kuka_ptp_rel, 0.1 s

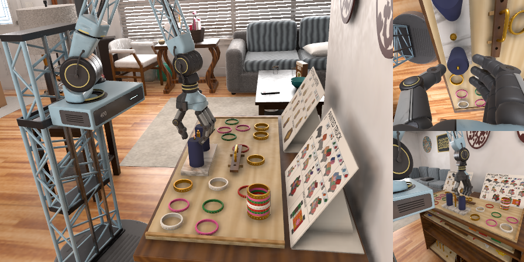R joints -26 23 -17 138 20 20 -11, 481 77 163, 1 0 -100, 100 4 1, 57, tips 0 -41 176, 30 39 178, 0 39 178, -30 39 178. Torso joints 574. Base. Camera 1045 -1046 723, -41 82 -40, 91 41 -7

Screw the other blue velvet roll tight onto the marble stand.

PTP_REL {A1 2.96, A2 -0.28, A3 3.17, A4 0.06, A5 -3.40, A6 -0.26, A7 -8.34}
GRIP(57.1)
